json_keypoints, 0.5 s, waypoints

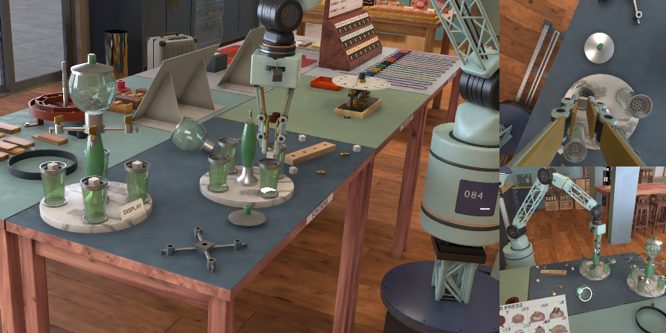R 537 -651 162, 0 0 -100, -5 -100 0, 17. Camera 2210 -547 738, -93 -9 -36, -11 99 5
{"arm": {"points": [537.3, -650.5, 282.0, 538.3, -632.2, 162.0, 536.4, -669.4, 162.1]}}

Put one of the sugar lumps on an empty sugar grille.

{"arm": {"points": [537.1, -650.3, 263.8, 538.0, -632.9, 143.8, 536.2, -668.7, 143.9]}}
